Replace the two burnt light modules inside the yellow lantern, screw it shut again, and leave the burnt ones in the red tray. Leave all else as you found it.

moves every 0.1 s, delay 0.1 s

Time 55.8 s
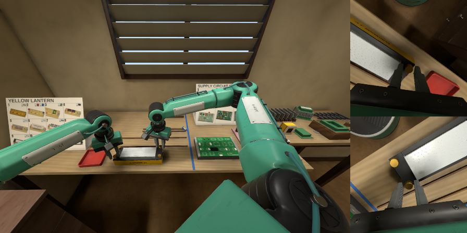C534 R481621358500600500409500542024e572550366 L426621343500600500406500466024e376566264

R500499499500559500500 L500499499501559500500
R499499499501560500500 L499499499500559500500
R500500499500560500500e498501501 L499499499500559501500
R500499499500559500500 L500499499500560500500
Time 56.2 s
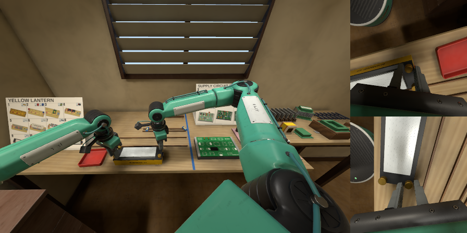C534 R481620358500600500476500597024e572549366 L426621343500600500415500552024e376565264

R500499499500560500500e497497500 L500499499500560500500
R500499498500560500500 L500500498500560500500
R500498499500559500500 L500499498501559500500
R500499499500559500500e498499501 L500498499501559500500
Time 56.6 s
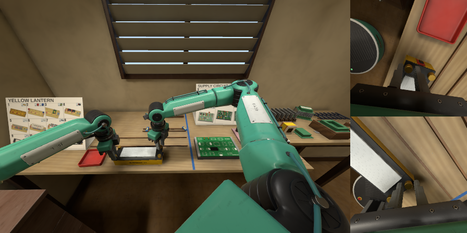C534 R481620358500600500561500579024e572548366 L426621342500600500488500599024e376564264

R500500498500559500500 L500499499500559500500
R500499498501560500500e498499501 L500500499500560501500
R500499499501560500500 L500500499500560501500
R500499499500559500500e498497500 L500499499500559500500
